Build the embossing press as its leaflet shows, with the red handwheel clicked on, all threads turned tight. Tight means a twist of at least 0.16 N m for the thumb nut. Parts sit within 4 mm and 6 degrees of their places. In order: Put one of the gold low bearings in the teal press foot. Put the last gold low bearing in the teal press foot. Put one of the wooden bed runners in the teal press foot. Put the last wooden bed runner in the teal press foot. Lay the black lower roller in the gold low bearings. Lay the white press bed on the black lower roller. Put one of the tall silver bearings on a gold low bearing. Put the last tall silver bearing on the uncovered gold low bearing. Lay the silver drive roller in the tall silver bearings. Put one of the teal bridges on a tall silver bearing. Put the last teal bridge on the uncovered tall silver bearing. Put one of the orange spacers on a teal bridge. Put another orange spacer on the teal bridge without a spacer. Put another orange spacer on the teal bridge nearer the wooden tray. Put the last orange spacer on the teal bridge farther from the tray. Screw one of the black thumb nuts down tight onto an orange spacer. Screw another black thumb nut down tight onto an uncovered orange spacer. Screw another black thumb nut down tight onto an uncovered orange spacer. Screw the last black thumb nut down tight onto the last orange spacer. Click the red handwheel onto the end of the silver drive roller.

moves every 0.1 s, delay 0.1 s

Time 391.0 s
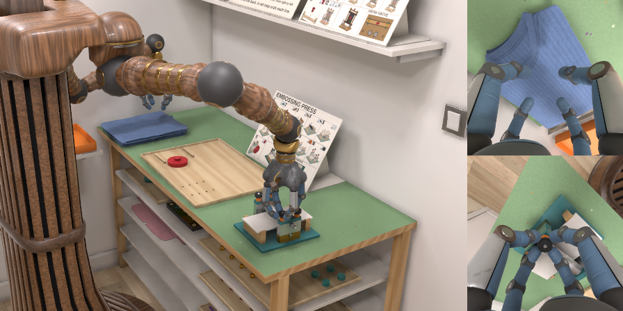C523 R540728662500600500452500588026t500477678i523500678m499522677r477499678e492602587 L415723907500600500563500422070t500545679i545500679m500455679r455500679e335691851

R499499499500454500500r500501500e504497505
R499499499500454500500m500499500
R499499500500454499500
R499499500500454499500e503498503
R499499499500454500500
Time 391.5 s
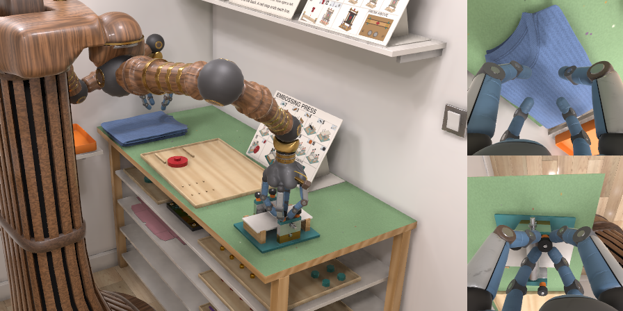C523 R540728662500600500401500516025t500477678i523500678m499522677r477500679e492601588 L415724907500600500563500422070t500545679i545500679m500455679r455500679e335691851

R499499499500454500500m501499499e504497505
R499500500500455500500
R499499500500455500500
R499499500500468500500m501498499e503499503
R499499499500488499500m501498499
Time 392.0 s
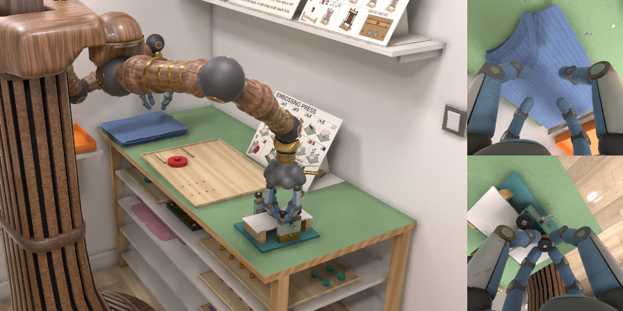C523 R540728662500600500423500436025t500477678i523500678m500521677r477500679e493600589 L415724907500600500563500422070t500545679i545500679m500455679r455500679e335691851

Rm500499500
R499499500500500500500
hold
Rt500499501i501500501m500503502
R499499500500502500500t500503501i497500501m500504502r504500500
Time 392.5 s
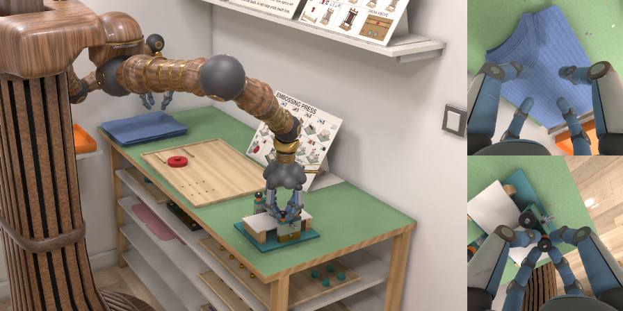C523 R540728662500600500427500432025t500477678i523500678m500521677r477500679e493599589 L415723907500600500563500422070t500545679i545500679m500455679r455500679e335691851

R499499500500504500500
R499499500501508500500t500505500i495500500r504500500
R499499500500514500500t500501500i494500500r499499500
R499499499500526500500t500503499i495500498m500497499r504499498
R499500499500539500500t500506496i490500494m500491496r510499495e501502500
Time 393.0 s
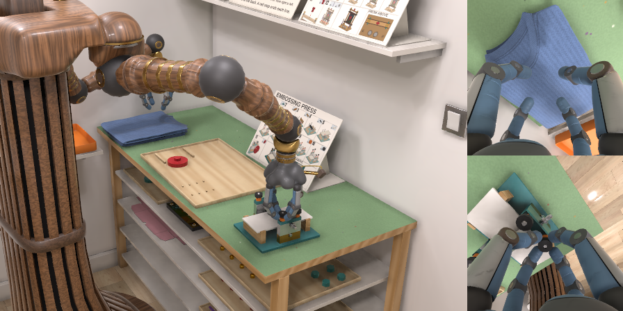C523 R540728662500600500415500447026t500479679i521500680m500524679r478501679e493600589 L415723907500600500563500422070t500545679i545500679m500455679r455500679e335691851

R498500500500545500500t500509495i486501491m500487494r515499492
R498499500500546500500e501502500
R498499500500546500500
R499499500500546500500m500491496e502503501
R499499500500546500500i487500493
